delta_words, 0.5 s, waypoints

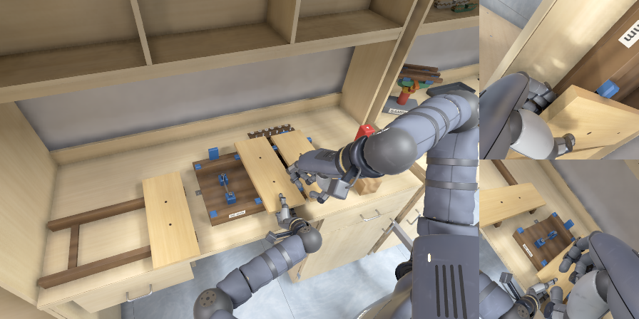R 150 489 366, -1 100 0, -68 0 73, 10, tips 18 29 106, 18 65 108, 6 43 74, -10 40 66, -22 39 59. L 147 797 559, -14 -6 99, 7 -100 -5, 29, tips 15 -24 124, 20 -69 124, 4 -69 126, -13 -70 121, -27 -71 109. Base. Camera 1624, 0 72 69, 100 -1 0

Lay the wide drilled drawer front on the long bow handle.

R left 1 down 1 away 2 tipaway 0 close 1t500500500i500500500m500500500r500500500l501500500 L left 1 up 4 away 1 tipaway 2 tipleft 1 close 15t500493500i501505501m500510499r500508500l499511501 B500500500
